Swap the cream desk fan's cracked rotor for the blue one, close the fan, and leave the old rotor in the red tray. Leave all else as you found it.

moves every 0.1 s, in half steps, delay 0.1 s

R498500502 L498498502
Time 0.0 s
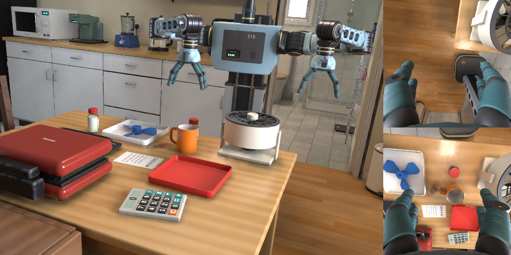C518 R497567586500600500595500469112t519434631i519566631m481566631r481434631e464521654 L619564575500600500405500531112t519566631i519434631m481434631r481566631e673521629

E490500
E465500
R500498504 E433500
R500498504 E409500
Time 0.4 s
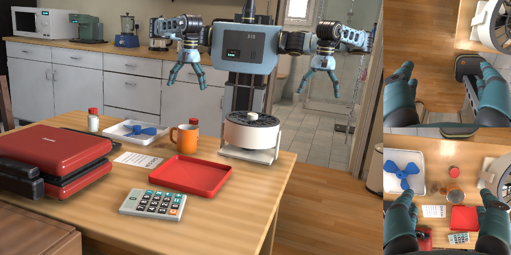C518 R497567586500600500595500469112t519434631i519566631m481566631r481434631e464521654 L619564575500600500405500531112t519566631i519434631m481434631r481566631e673521628

E405500
E424500
hold
hold
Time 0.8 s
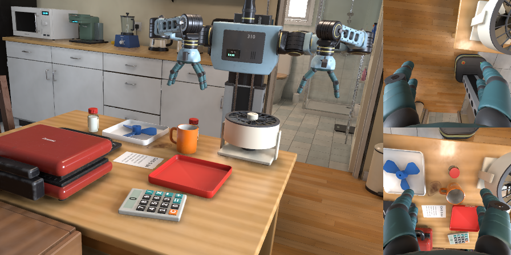C518 R497567586500600500595500469112t519434631i519566631m481566631r481434631e464521654 L619564575500600500405500531112t519566631i519434631m481434631r481566631e673521628

hold
hold
hold
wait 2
B503501502
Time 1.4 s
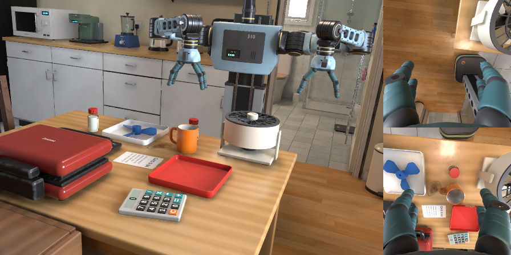C518 R497567586500600500595500469112t519434631i519566631m481566631r481434631e464521654 L619564575500600500405500531112t519566631i519434631m481434631r481566631e673521628

B512503509
L501500502 B525506519
B536509527
B542511531
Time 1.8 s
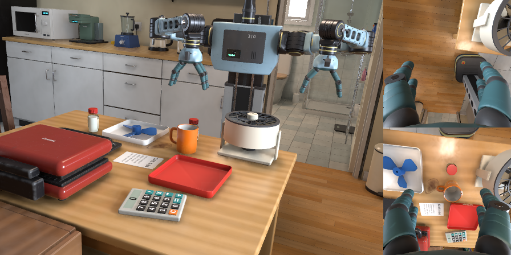C518 R501566577500600500596500472112t519434631i519566631m481566631r481434631e466521640 L623564571500600499404500527112t519566631i519434631m481434631r481566631e676521624

B542511532
B536510528
B525507519
B512503509
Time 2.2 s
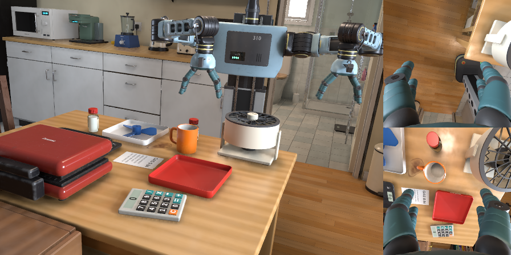C518 R512567553500600501598500481112t519434631i519566631m481566631r481434631e470521616 L634565557500600501402500519112t519566631i519434631m481434631r481566631e682521618

hold
hold
hold
hold
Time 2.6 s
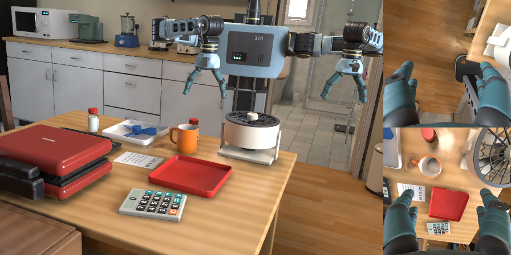C518 R513566553500600500598500482112t519434631i519566631m481566631r481434631e471521615 L635564558500600500402500518112t519566631i519434631m481434631r481566631e682521618

hold
hold
hold
hold
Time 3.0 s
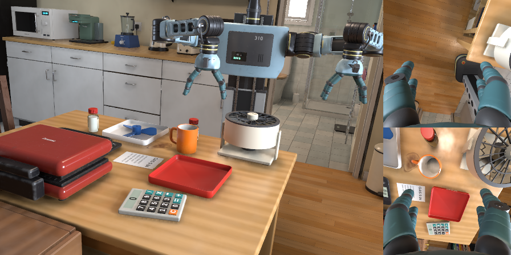C518 R513567551500600500598500482112t519434631i519566631m481566631r481434631e471521615 L635565557500600500402500518112t519566631i519434631m481434631r481566631e682521617

R522502513500516500500t500511500i500490500m500490500r500510500 L492502501500506500500t500489500i500511500m500511500r500489500
R551508518500536500500t500512500i500488500m500488500r500512500 L488508498502516499500t500488500i500512500m500512500r500488500
R588514531500564500500t500511500i500489500m500489500r500511500 L483512496504532499500t500489500i500511500m500511500r500489500
R613518540500584500500t500511499i500490499m500490499r500510499 L484514498504550499500t500489500i500511500m500511500r500489500
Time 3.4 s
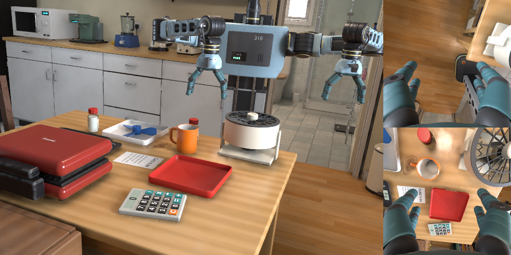C518 R517568553500600500596500471095t519445631i519556632m481556632r481444632e473522614 L634565557500600501403500523096t519555631i519444631m481444631r481556631e681521616

R632520548499598498500t500507500i500494500m500494500r500506500e555500471 L482512499506570498500t500489500i500511500m500511500r500489500
R639520551499604498500t500512501i500482501m500482501r500518501 L481512497507590495500t500489500i500511500m500511500r500489500
R639520551499606498500t500503500i500496500m500496500r500504500 L477514496508608493500t500489500i500511500m500511500r500489500
R634520549499604498500t500505500i500494500m500494500r500506500 L473518496508624493500t500489500i500511500m500511500r500489500
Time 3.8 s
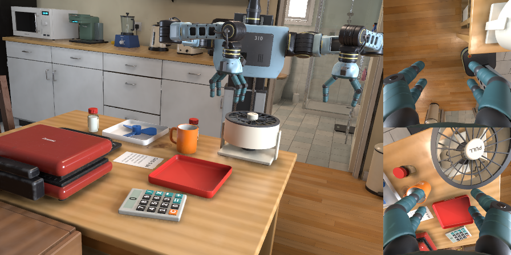C518 R539571560500600500567500426071t519456632i519544632m481544632r481456632e482522609 L632568556503600504419500559071t519542631i519456632m481456632r481544632e679521612

R612518543499590498500t500498499i500503499m500503499r500497499 L470520495507632491500t500490500i500511500m500511500r500489500e478492472
R587512534499572498500 L468522496504636490500t500495500i500505500m500505500r500495500
R552506522499546498500 L468522496502636488500t500497500i500505500m500505500r500495500
L464524497499636487500t500495499i500507499m500507499r500493499
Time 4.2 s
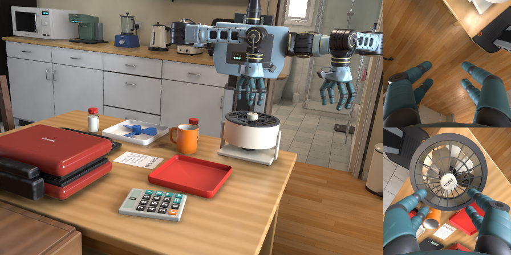C518 R557574566500600500525500403073t519456631i519544631m481544631r481456631e492522606 L627571555511599502480500598050t519532632i519466632m481466632r481534632e675520608

R507500506 L466524496497636488500t500485496i500522494m500522494r500478494
L466524496496638489500t500500499i500501500m500501500r500499500e496502495
L466524496494638490500t500505501e503502503
L468526496492638490500i500491502m500491502r500509502
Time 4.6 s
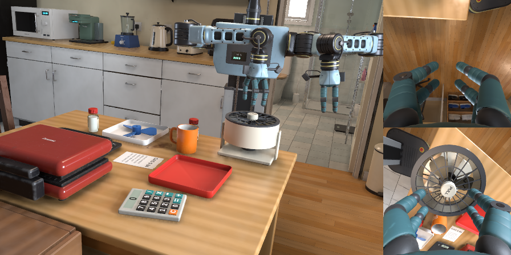C518 R559574567500600500518500402074t519455631i519545631m481545631r481455631e493523606 L622575554515598490554500584033t519525630i519476630m481476630r481524630e674521607

L468526496491636493500
L468526496489636494500
L468524496486638497500
L468526496487638499500
